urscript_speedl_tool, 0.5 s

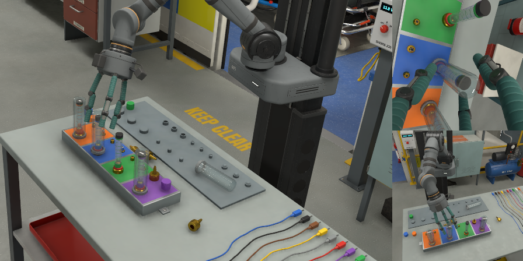R -190 850 1494, -19 86 -47, 19 -44 -88, 70. Base. Camera 990, 5 50 87, 100 -9 0

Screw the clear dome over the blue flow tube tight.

speedl(in_tool([-0.010, 0.003, -0.007, 0.52, 0.30, -0.01]), a=5)
rq_move(116)
set_base([0.000, 0.000, 0.000])
